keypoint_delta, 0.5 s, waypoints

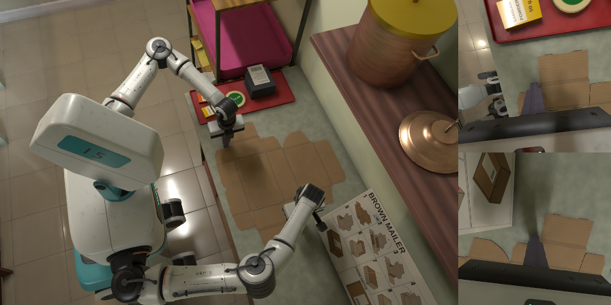R 268 1203 342, 1 100 1, -95 2 -30, 0. L 13 1203 649, 0 100 2, 95 0 30, 0. Base. Camera 1215, 2 89 45, 100 -2 0

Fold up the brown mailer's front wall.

R499474495526498538450497514 L492476466501500496501500496 B500499499
